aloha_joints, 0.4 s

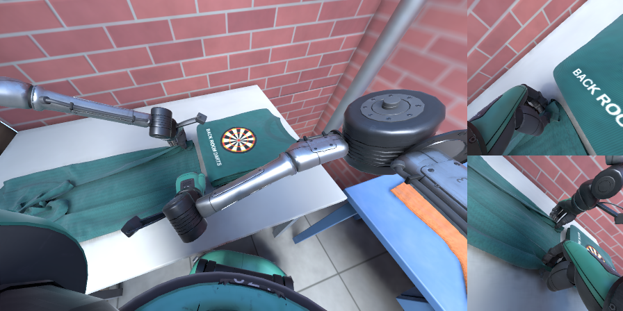R joints 92 -6 -112 112 -148 80 -75, 303 185 816, 10 5 -99, 88 46 11, 1, tips 17 44 120, 21 60 125, 4 60 124, -13 57 122, -28 58 109. L joints -54 126 33 117 48 -57 108, 490 281 815, -4 -3 -100, -88 -48 5, 3, tips 17 -45 120, 22 -63 125, 4 -62 125, -13 -60 122, -28 -60 109. Torso joints 230. Base. Head 10 45. Camera 139 14 1272, 59 12 -80, 17 -98 -2
[-0.939, 2.199, 0.576, 2.046, 0.844, -0.988, 1.891, 0.03, 0.017, -0.045, 0.120, 0.022, -0.063, 0.125, 0.004, -0.062, 0.125, -0.013, -0.060, 0.122, -0.028, -0.060, 0.109, 1.609, -0.097, -1.963, 1.958, -2.588, 1.390, -1.310, 0.01, 0.017, 0.044, 0.120, 0.021, 0.060, 0.125, 0.004, 0.060, 0.124, -0.013, 0.057, 0.122, -0.028, 0.058, 0.109, 0.230, 0.000, 0.000, 0.000, 0.175, 0.784]

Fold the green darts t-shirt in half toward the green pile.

[-0.941, 2.198, 0.574, 2.053, 0.841, -0.990, 1.898, 0.00, 0.021, -0.074, 0.102, 0.020, -0.039, 0.115, 0.004, -0.049, 0.120, -0.013, -0.056, 0.122, -0.028, -0.059, 0.109, 1.608, -0.098, -1.964, 1.944, -2.585, 1.378, -1.318, 0.00, 0.021, 0.075, 0.101, 0.020, 0.035, 0.114, 0.004, 0.048, 0.119, -0.012, 0.054, 0.121, -0.028, 0.057, 0.109, 0.229, 0.000, 0.000, 0.000, 0.175, 0.784]
